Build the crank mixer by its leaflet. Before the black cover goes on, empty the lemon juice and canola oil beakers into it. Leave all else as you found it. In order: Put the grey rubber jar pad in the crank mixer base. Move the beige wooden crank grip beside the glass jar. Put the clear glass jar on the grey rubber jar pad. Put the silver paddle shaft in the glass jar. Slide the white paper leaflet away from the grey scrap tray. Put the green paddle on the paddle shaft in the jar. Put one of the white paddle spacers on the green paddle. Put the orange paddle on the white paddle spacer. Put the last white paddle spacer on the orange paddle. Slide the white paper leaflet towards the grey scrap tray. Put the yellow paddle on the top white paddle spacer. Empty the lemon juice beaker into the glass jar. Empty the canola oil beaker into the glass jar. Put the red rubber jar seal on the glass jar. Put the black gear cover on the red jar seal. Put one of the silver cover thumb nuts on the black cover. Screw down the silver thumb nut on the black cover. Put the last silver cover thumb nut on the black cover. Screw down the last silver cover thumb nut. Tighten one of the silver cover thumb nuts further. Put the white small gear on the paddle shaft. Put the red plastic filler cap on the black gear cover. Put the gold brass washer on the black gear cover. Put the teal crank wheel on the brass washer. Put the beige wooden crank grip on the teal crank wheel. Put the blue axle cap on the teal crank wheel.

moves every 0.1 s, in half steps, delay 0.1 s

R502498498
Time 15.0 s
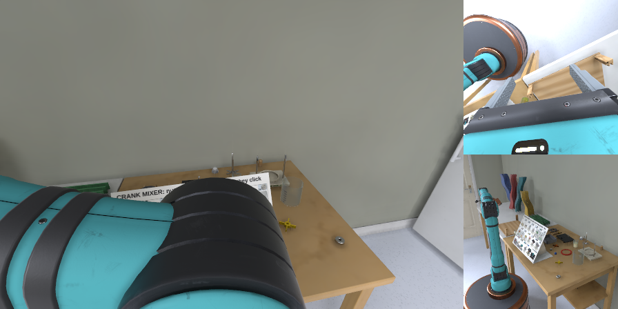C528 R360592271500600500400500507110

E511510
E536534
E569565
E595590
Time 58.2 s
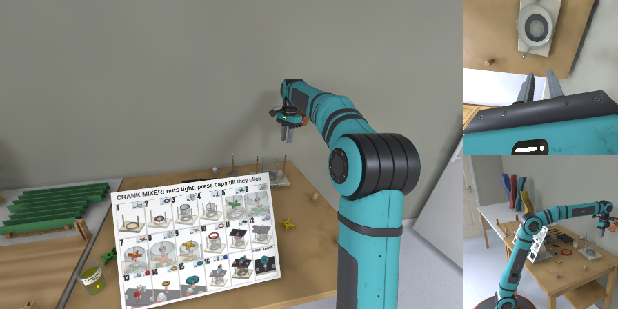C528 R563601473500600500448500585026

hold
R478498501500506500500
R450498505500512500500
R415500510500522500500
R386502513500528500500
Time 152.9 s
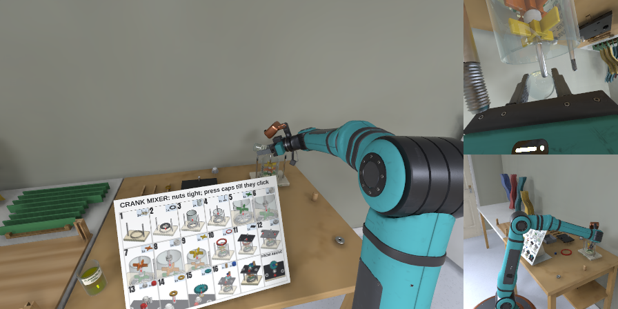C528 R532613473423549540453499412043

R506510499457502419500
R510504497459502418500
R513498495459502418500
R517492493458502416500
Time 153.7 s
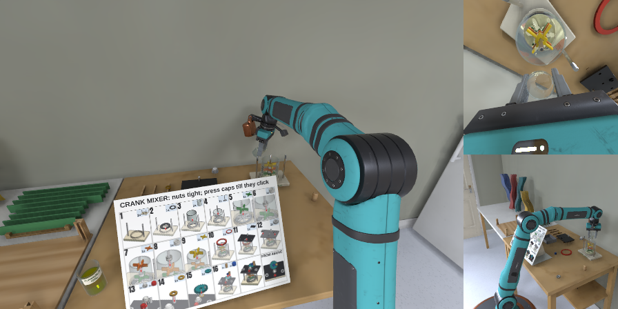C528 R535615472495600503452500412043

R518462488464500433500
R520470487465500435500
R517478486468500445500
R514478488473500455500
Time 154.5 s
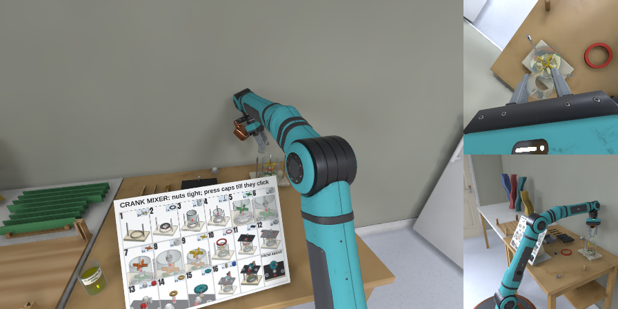C528 R538605469543587477452500412043

R423470446499504498500
R405500436500506500500
R396536430500506500500
R399568431499506503500
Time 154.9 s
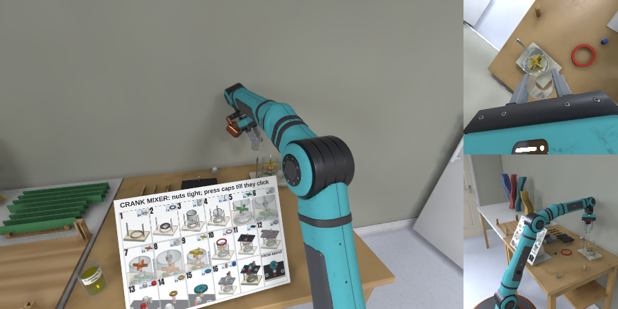C528 R528599463544586476451501413043

R409594439499506503500
R423614448
R440628459
R458632469500502500500
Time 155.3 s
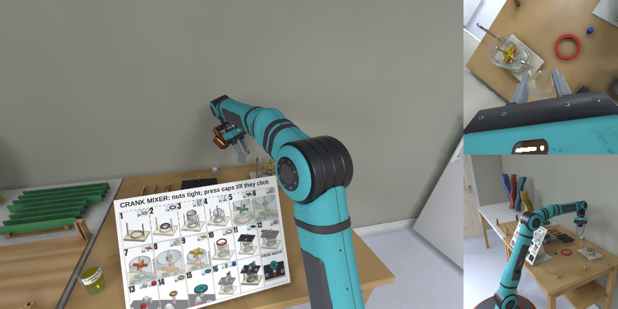C528 R513612453543586474448500414043

R476622480
R488600488
R496566493501502502500
hold
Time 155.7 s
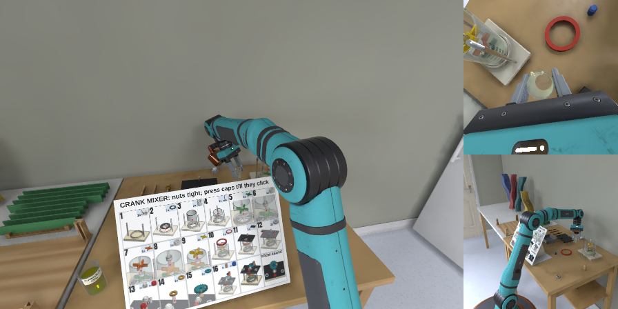C528 R508633449543586473447500415043

hold
hold
hold
hold
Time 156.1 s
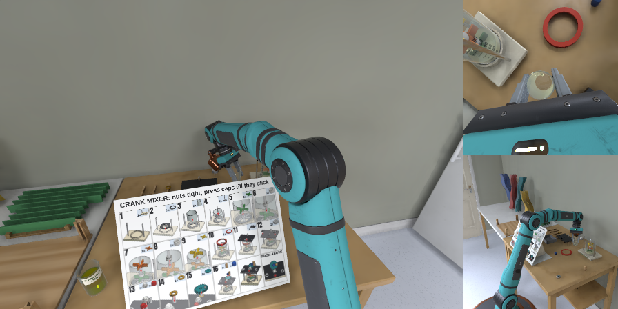C528 R507636449542587473447500415043

hold
hold
R504496500
hold
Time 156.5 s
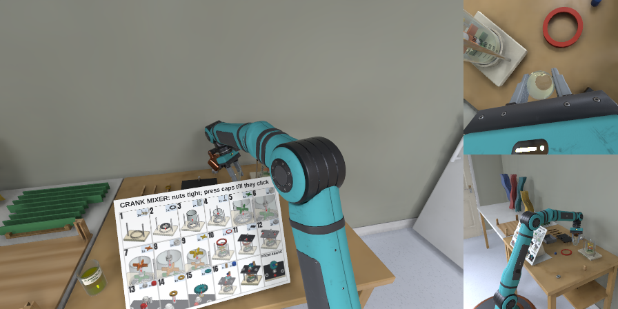C528 R507636449542587473447500415043

hold
hold
hold
R502508499
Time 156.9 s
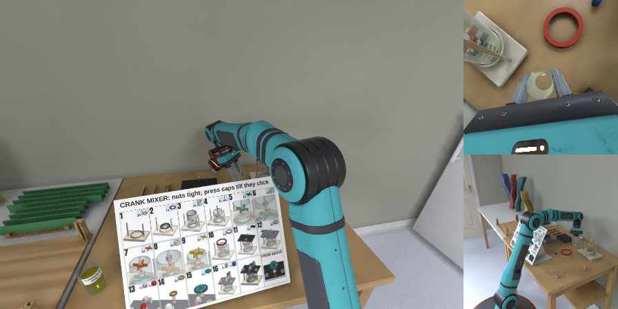C528 R508636449542587473447500415043

R502518499
R500528500
R501530502
R500522500
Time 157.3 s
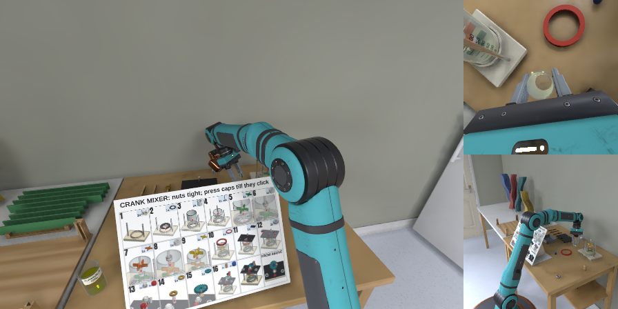C528 R508638449542587473447500415043

hold
hold
hold
R502498499500500500517
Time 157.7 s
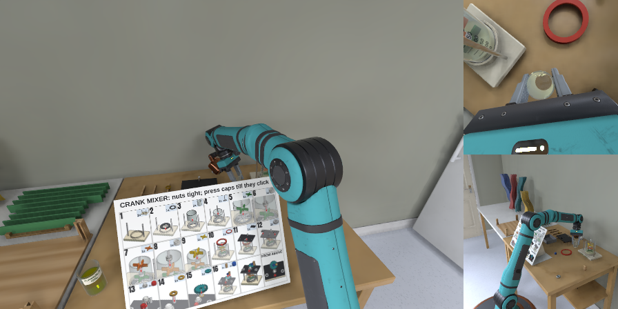C528 R508641450542587474447500415043

hold
hold
hold
hold
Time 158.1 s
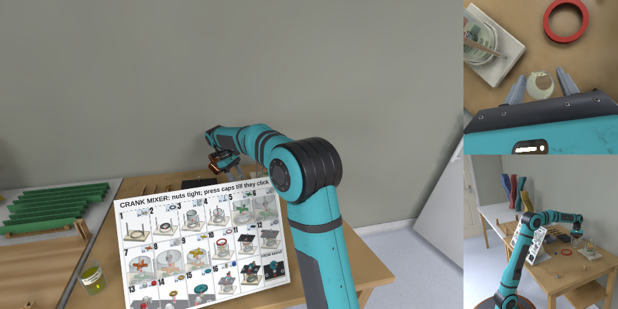C528 R508642450543587474447500415060

hold
R501470497
R501442497
R501414497
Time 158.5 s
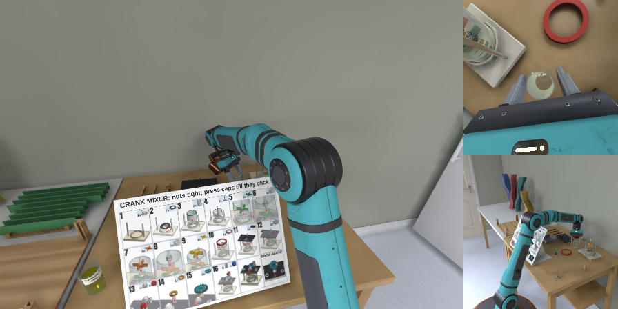C528 R508641450543587473447500415060

R498402497500498500500
R481406496500492500500
R455414493500484500500
R421426483500474500500
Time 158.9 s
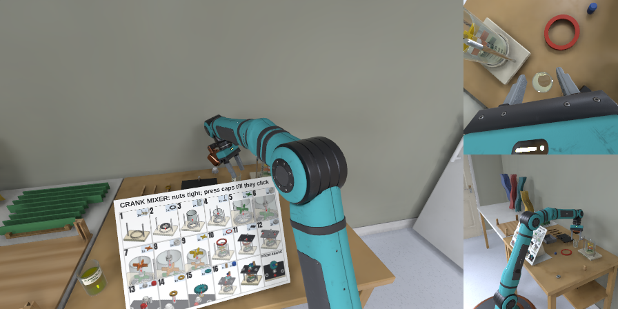C528 R507628450543587474448500415060

R392434473500464500500
R374444464500456500500
R363454455500450500512
R362462448500446500500
